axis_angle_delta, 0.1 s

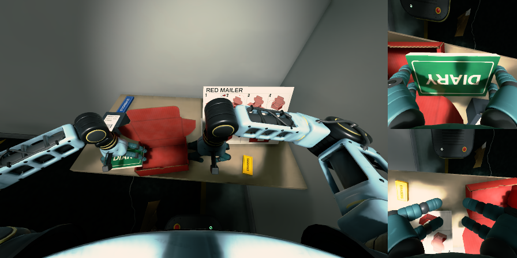R 333 -45 189, 6 5 -100, -1 100 5, 30, tips 19 -23 109, 19 23 109, -19 23 109, -19 -23 109. L 367 286 115, 8 1 -100, -13 99 0, 112, tips 19 78 123, 19 -77 124, -19 -76 125, -19 77 124. Base. Head 0 52. Camera 128 2 617, 61 0 -79, 0 -100 0

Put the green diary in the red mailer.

right position: 0.0 0.0 0.0; rotation: 0.97 -0.22 0.08 0.1; gripper: 3.0; thumb: 0.0 0.0 0.0; index: 0.0 0.0 0.0; middle: 0.0 0.0 0.0; ring: 0.0 -0.1 0.0
left position: 1.8 -7.1 -0.4; rotation: -0.07 -0.66 0.75 0.7; thumb: 0.0 -1.2 0.5; index: 0.0 2.2 0.8; middle: 0.0 2.6 0.8; ring: 0.0 -2.7 0.9
base: 0.0 0.0 0.0
